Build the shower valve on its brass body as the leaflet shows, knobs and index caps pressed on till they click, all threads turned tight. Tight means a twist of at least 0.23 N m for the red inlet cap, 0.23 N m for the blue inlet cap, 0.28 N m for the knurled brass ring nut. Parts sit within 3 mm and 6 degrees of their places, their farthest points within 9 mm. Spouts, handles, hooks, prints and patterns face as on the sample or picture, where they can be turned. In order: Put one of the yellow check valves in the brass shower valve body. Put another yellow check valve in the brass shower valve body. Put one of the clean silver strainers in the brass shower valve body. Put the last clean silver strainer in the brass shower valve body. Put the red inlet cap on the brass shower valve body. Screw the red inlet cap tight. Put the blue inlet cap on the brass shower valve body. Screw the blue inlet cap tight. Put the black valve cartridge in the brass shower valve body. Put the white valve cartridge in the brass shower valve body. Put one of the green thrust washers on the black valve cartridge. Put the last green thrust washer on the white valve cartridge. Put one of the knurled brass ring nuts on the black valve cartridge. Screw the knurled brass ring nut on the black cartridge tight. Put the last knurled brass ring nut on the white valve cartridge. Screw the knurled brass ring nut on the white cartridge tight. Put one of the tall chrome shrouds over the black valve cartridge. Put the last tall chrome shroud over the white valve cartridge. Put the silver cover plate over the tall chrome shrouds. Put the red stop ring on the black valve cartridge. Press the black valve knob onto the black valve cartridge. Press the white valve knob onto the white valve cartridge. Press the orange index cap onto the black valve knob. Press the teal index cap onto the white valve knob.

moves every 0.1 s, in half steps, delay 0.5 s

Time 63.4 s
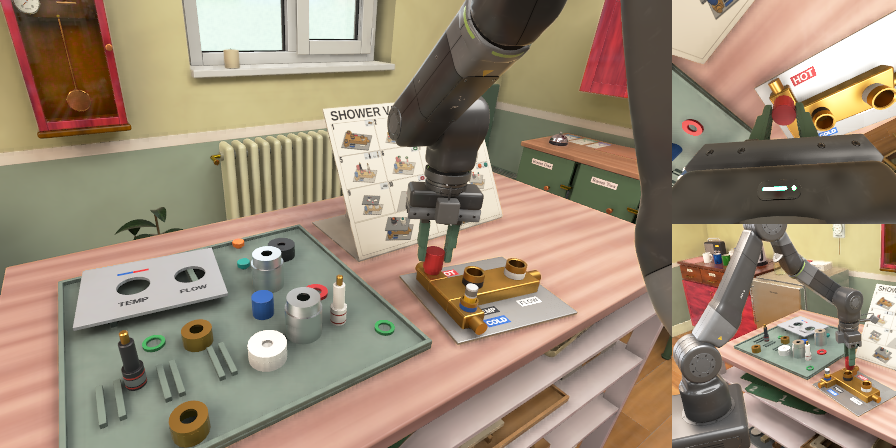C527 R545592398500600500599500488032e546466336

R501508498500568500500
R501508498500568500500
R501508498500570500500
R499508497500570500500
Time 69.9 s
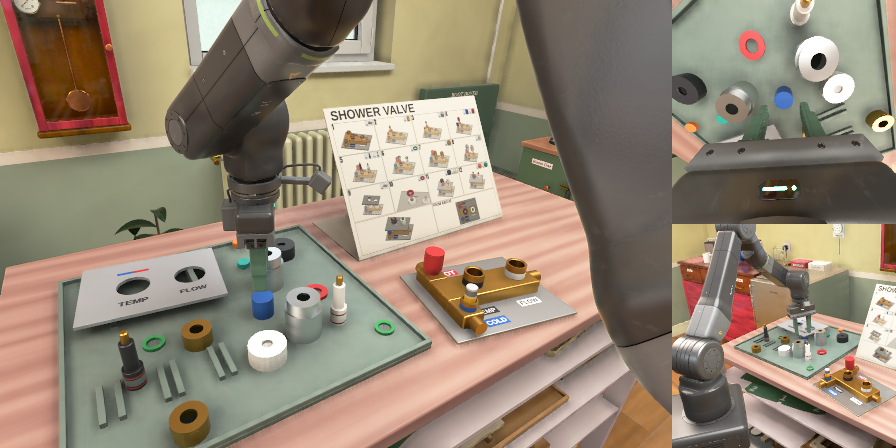C527 R475590375500600500513500401045e514468318

R503504499
hold
R501500498500500500480
hold
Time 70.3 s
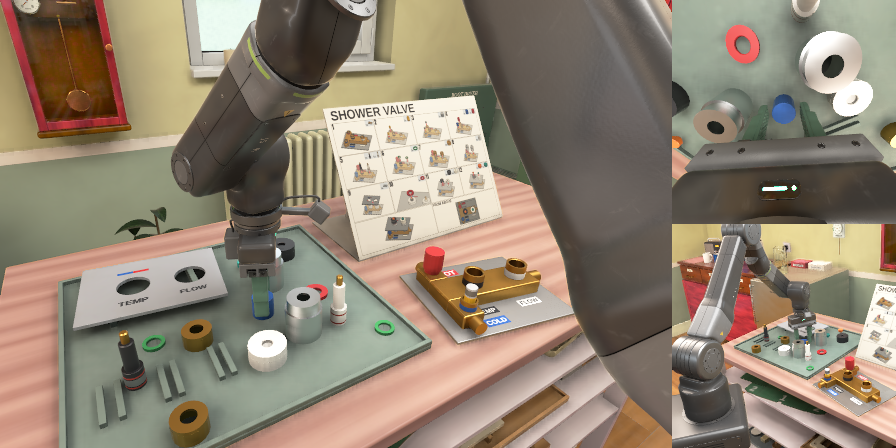C527 R475600375500600500513500401045e509473322

hold
hold
hold
hold
hold
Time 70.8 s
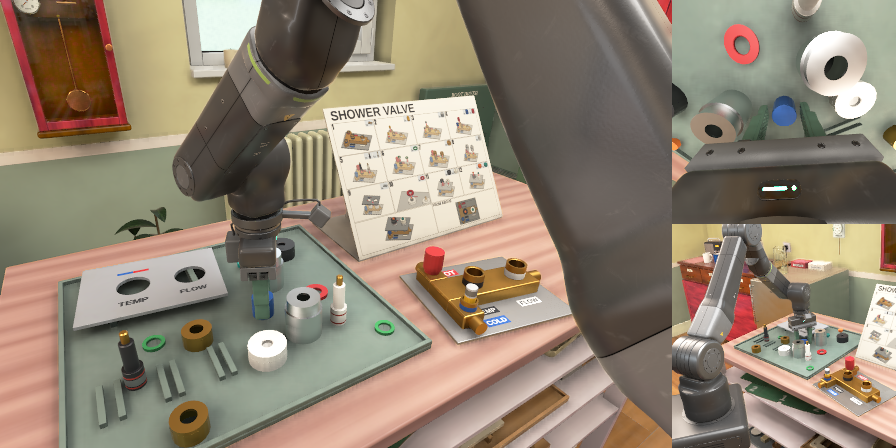C527 R475601375500600500512500401045e509474323

R501500498500500500490
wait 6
R503478499
R506454502500498500500
R515432510500486500500
R530430520500472500500
R557446533500464500500
R580468542500464500500
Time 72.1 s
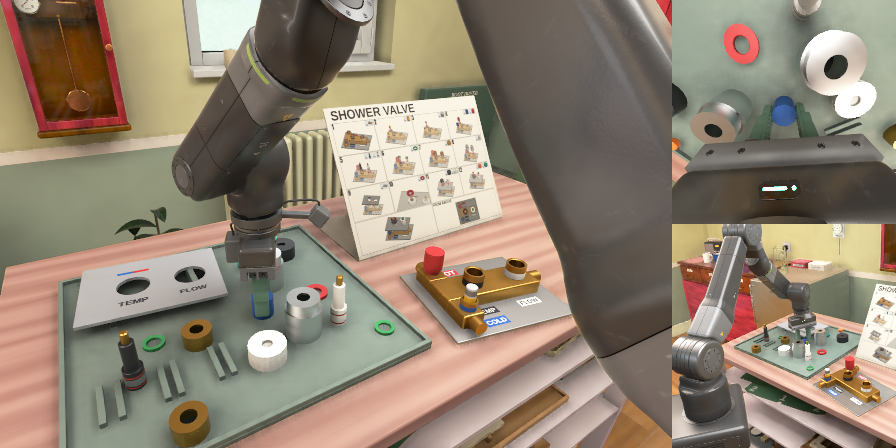C527 R475601375500600500513500401032e509474323

R597484531500464500500
R607490513500464500500
R610492497501464498500
R609492488501464498500
